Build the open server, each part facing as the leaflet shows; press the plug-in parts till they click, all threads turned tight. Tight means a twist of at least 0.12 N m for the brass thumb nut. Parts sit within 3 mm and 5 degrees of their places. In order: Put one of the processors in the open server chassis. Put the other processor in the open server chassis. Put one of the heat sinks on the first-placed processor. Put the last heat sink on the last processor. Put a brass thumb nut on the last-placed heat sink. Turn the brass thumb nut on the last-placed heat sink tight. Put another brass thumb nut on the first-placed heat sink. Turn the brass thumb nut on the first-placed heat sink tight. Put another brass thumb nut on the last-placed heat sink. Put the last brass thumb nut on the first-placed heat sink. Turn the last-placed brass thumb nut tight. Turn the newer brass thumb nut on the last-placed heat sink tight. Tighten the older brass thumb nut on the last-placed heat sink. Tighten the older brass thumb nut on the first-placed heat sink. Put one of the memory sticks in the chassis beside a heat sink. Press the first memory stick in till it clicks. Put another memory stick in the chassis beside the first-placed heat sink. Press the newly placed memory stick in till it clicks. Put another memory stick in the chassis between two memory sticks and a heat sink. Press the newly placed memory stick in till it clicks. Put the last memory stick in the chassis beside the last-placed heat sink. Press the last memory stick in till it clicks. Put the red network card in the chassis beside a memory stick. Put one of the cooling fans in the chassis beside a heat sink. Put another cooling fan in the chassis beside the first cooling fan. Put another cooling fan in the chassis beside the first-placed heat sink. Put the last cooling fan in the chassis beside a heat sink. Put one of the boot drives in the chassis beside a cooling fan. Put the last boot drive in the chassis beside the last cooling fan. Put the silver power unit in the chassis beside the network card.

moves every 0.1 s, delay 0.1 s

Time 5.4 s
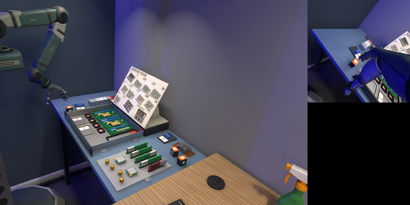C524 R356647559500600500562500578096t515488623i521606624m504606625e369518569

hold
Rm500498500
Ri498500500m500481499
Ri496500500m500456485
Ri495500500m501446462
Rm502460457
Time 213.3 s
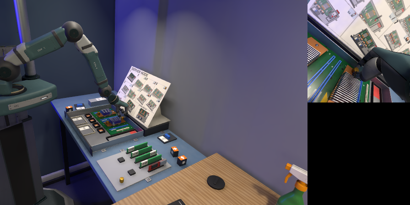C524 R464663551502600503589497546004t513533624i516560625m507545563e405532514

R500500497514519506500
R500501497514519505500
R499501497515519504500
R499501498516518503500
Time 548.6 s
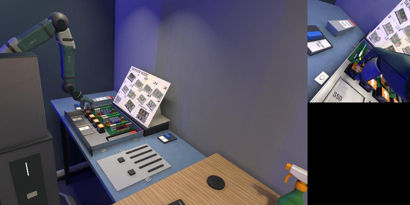C524 R405665562502600501578498562010t516530624i515566625m506545563e380525537

R499504499
R500500499
R500500500
hold
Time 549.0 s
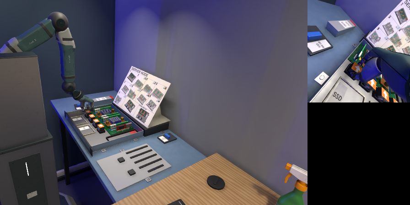C524 R405664562501600500578499562011t516530624i515566625m506545563e379524536

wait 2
Rt501512497i502488497
Rt501500500i500499500
Rt500498500i500502500
Rt500496500i500504500
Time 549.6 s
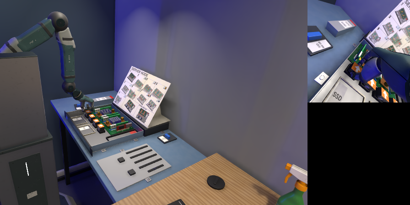C524 R405664562501600500578499562014t516528624i515568625m506545563e379524537

Rt499493500i500505500m500499503
Ri500505500m500500506
Ri500502500m500500506
Rt500499500i501500500m500500506
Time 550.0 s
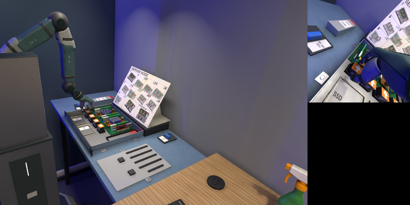C524 R405664562501600500578499562022t515522624i515574625m506544568e380524537

R500499500m500499505
Ri500499500
R500495500m500500502
R500487500
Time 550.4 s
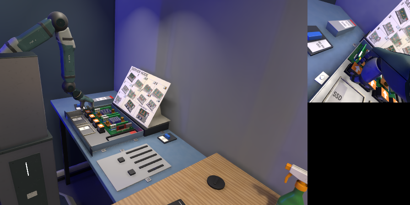C524 R405663562501600500578499562022t515521624i515573625m506543573e379523536

R500481500
R499479499m500500501
R500484500
R500492500
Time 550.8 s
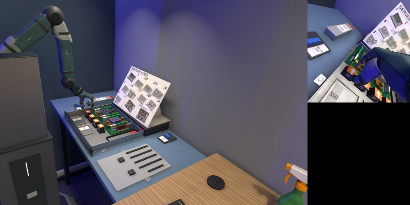C524 R405655562501600500578499562022t515521624i515573625m506543574e374516532

hold
hold
hold
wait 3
R494502510503502502500t500495500i500504500
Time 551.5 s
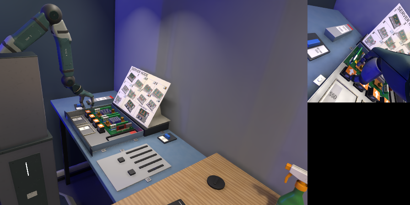C524 R405655562501600500578499562022t515521624i515573625m506543574e374516532

R487505520507503503500
R480508528509504505500
R476509533511506506500
R474509535512506507500i500501500
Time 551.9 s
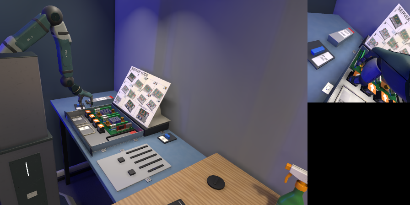C524 R399658571496599510581497558028t515517624i515577626m506543574e372520540

R472509535512506508500
R471510534512506509500
R472510533512506509500
R475508528510505508500
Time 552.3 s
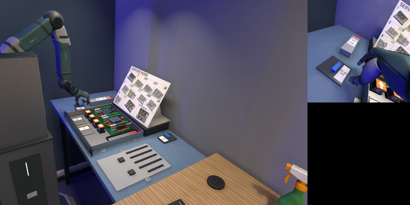C524 R388661587486595529587497550029t515516624i515577626m506543574e368527550

R480506522508504507500
R488504513
hold
hold
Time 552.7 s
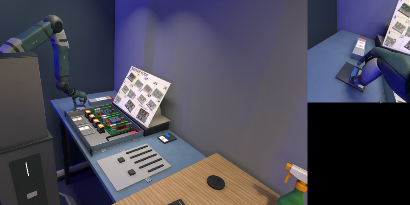C524 R381664595480590538589500546029t515516624i515577626m506543574e365530555

R500499500500500500500
hold
hold
hold
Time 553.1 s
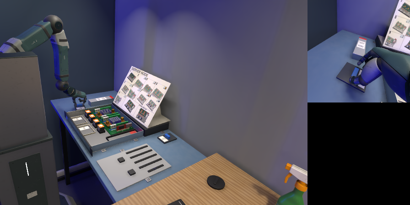C524 R381664595480590538589500546029t515516624i515577626m506543574e365530555

R500503499501501500500
R500505499
R501504499
R501503500
